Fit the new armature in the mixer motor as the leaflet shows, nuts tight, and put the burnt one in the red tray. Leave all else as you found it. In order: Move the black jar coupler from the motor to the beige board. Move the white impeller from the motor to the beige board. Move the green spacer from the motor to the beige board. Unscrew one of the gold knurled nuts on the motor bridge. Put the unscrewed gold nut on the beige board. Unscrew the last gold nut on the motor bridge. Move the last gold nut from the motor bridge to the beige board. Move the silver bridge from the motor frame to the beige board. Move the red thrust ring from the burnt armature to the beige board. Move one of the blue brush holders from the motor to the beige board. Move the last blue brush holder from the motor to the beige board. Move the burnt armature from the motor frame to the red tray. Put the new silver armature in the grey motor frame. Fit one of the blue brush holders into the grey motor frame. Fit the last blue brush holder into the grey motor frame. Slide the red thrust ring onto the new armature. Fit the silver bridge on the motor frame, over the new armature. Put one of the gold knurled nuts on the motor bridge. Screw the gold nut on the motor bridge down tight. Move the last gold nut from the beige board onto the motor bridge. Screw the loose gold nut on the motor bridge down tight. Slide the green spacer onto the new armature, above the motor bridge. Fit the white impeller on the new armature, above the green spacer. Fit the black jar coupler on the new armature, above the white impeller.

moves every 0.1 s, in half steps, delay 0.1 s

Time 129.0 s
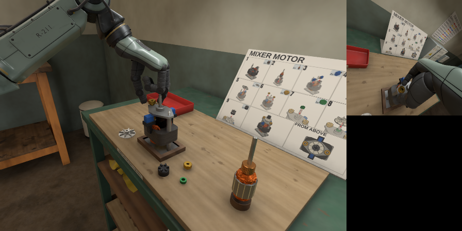C526 R487547377500600500600500495014t520533649i521579650m508553589r487549579e397527324

R498502499500500500500t500502500i500499500
R499504502t499506500i500495500
hold
R500500500t500506500i501495500
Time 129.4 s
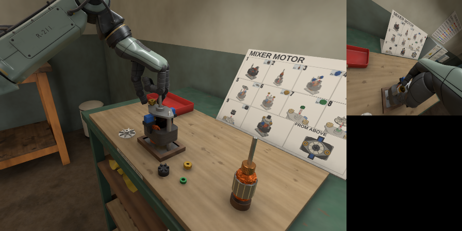C526 R487547377500600500600500495008t519537649i521575650m508553589r487549579e396527324

Rt500505500i501495500
R501500498500494500500t500503499i500497499
R500500500500470500500t501508497i501492497m500500498r500500498
R500500500500442500500t501514495i502487495m500500496r500500496
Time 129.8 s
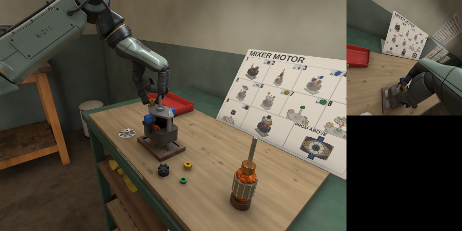C526 R487547377500600500600500506005t520539649i521574650m508553589r487549579e396527323

R501500498500430500500t501515495i502485495
R501500498500428500500m500500496r500500496
R502498501502428501500m500500496r500500497
R502498501502426501500m500500496r500500497
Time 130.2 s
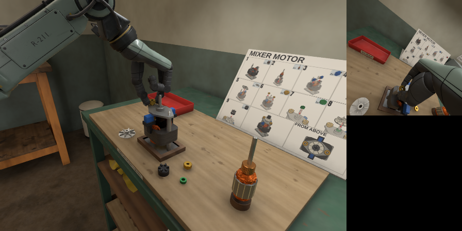C526 R487547377500600499582500557004t520540648i521573650m508553584r487549574e398528318

R502498501502426501500m500500496r500501497
R502498501502426501500
R502498501502424501500m500500496r500501497
R502498501499422502500
